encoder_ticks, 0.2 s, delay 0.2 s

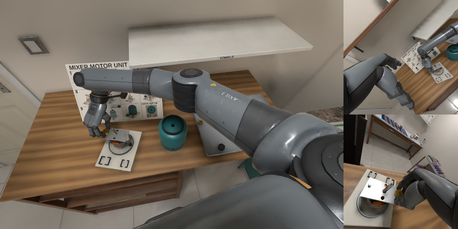R joints 75 7 -72 50 112 -76 -86, 527 128 1026, 0 0 -100, -70 71 0, 18, tips 17 29 124, 25 65 125, 6 62 124, -13 41 66. L joints 16 88 43 124 110 -104 25, 390 329 1486, 0 1 -100, -94 35 0, 96, tips 17 13 122, 29 -106 123, 6 -107 125, -18 -107 121. Torso joints 844. Base. Head -20 54. Camera 120 -24 1590, 56 -20 -80, -34 -94 0
2900,2130,1230,2613,3323,1179,1065,18,17,29,124,25,65,125,6,62,124,-13,41,66,2227,3052,2541,3463,3295,870,2335,96,17,13,122,29,-106,123,6,-107,125,-18,-107,121,844,0,0,2048,1824,2657

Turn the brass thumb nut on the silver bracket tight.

2877,2322,1129,2954,3197,1514,1590,38,17,19,123,26,75,124,6,72,124,-13,40,67,2226,3050,2542,3462,3294,868,2333,96,17,13,122,29,-106,123,6,-107,125,-18,-107,121,844,0,0,2048,1824,2657
